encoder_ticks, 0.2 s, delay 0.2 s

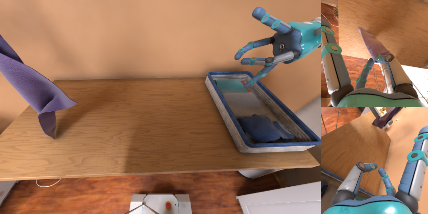R joints 28 56 -35 94 124 -63 8, 431 -209 219, -1 90 -44, 100 4 6, 10, tips 0 -1 120, 98 0 106, 0 23 123, -98 0 106. L joints 94 89 -100 127 -88 63 26, 385 341 283, 15 -6 -99, 87 -47 15, 0, tips 0 6 122, 98 0 107, 0 -8 122, -99 0 106. Torso joints 631. Base. Head 0 48. Camera 155 0 354, 67 0 -74, 0 -100 0
2367,2691,1655,3119,3455,1330,2144,10,0,-1,120,98,0,106,0,23,123,-98,0,106,3113,3064,914,3489,1050,2763,2347,0,0,6,122,98,0,107,0,-8,122,-99,0,106,631,0,0,2048,2048,2594

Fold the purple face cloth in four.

2345,2656,1672,3108,3489,1337,2126,10,0,0,120,100,0,105,0,23,123,-98,0,106,3153,3006,961,3524,1024,2783,2327,0,0,0,119,99,0,106,0,2,116,-99,0,106,631,0,0,2048,2049,2594
